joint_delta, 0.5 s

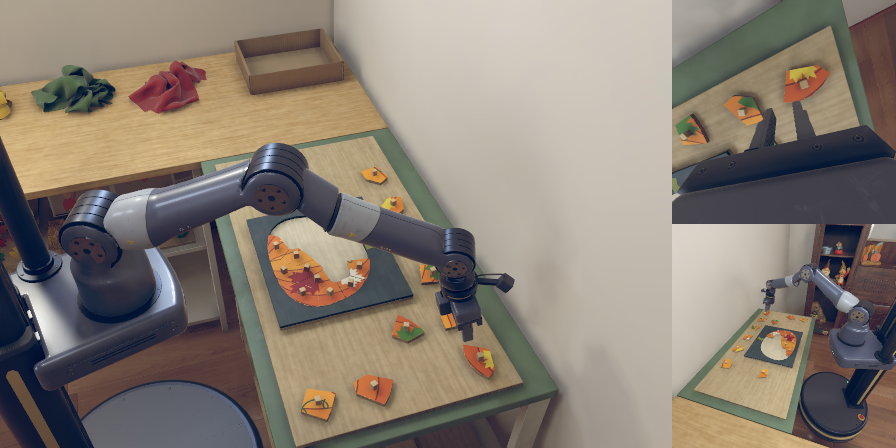R joints 37 72 37 4 59 -16, 616 -409 877, 19 -8 -98, -38 -92 0, 27. Torso joints 540. Base. Camera -31 -985 1915, 38 63 -67, 85 -52 0

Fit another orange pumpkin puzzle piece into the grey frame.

R530583366524534431500 B500500500
